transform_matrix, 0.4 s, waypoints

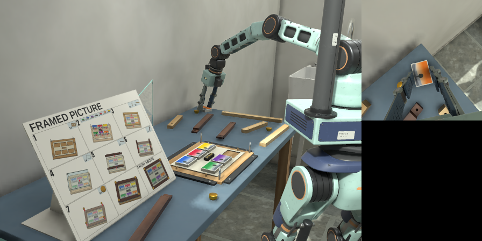R 738 299 28, 26 16 -95, 47 -88 -2, 45. Base. Camera -1103 680 516, 95 -13 -29, -13 -99 2
matrix: 0.841 0.472 0.264 0.738 0.445 -0.881 0.159 0.299 0.308 -0.016 -0.951 0.028; gripper: 0.045
base: 0.000 0.000 0.000

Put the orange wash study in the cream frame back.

matrix: 0.825 0.503 0.259 0.729 0.474 -0.864 0.169 0.299 0.309 -0.016 -0.951 0.057; gripper: 0.035
